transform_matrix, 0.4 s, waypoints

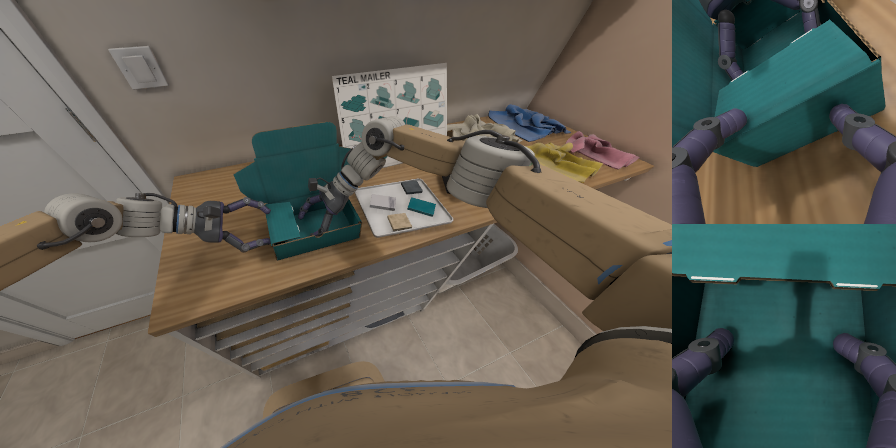R 497 -54 17, -3 68 -73, 100 5 1, 73, tips 0 -45 146, 0 45 146. L 492 46 63, 8 -88 -47, -88 16 -45, 61, tips 0 42 146, 0 -36 146. Base. Camera 95 -21 482, 63 -19 -75, -28 -96 0
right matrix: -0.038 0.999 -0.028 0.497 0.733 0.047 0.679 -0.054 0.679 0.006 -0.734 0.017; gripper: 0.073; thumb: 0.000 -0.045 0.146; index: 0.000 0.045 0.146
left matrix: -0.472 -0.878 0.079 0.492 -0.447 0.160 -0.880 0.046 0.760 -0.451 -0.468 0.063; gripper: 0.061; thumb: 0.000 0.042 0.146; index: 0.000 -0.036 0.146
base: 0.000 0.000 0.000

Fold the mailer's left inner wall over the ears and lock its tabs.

right matrix: -0.027 0.999 -0.027 0.495 0.746 0.038 0.665 -0.054 0.665 -0.002 -0.746 0.023; gripper: 0.080; thumb: 0.000 -0.045 0.147; index: 0.000 0.051 0.147
left matrix: -0.455 -0.885 0.100 0.497 -0.457 0.135 -0.879 0.044 0.764 -0.446 -0.466 0.052; gripper: 0.045; thumb: 0.000 0.034 0.146; index: 0.000 -0.036 0.147
